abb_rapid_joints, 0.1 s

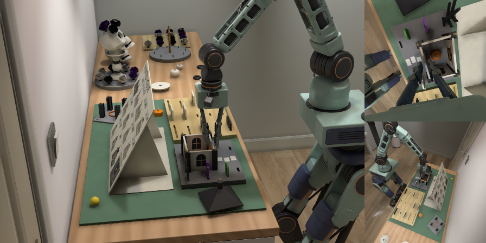R joints -25 22 -12 115 6 43 99, 446 109 105, 1 -1 -100, 100 2 1, 18. Torso joints 382. Base. Camera 637 1653 918, -6 -90 -43, -100 8 -4
MoveAbsJ [-25.1,22.1,-11.8,115.5,5.8,42.6,98.6], vmax, fine, tool0;
g_MoveTo 18.0;
Set_torso [381.9];
Set_base [0.0,0.0,0.0];

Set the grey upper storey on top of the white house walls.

MoveAbsJ [-23.8,18.1,-12.8,115.7,4.2,46.0,96.0], vmax, fine, tool0;
Set_base [-0.1,0.1,0.0];
